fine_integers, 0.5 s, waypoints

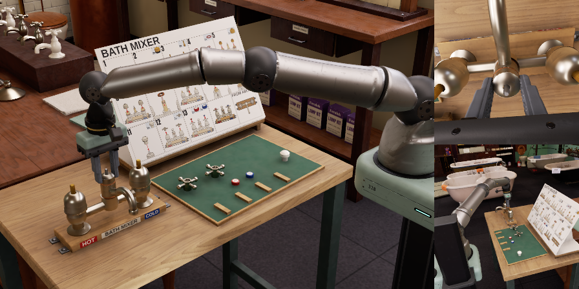R 622 -439 961, 0 0 -100, 100 -2 0, 33. Base. Camera 1186 677 1680, -56 -69 -47, -77 64 -1
62192,-43860,96056,-22410,-22000,7,3297,0,0,0

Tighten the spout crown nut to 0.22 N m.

62218,-43851,96166,-30577,-7158,-9,68,-18,1,0
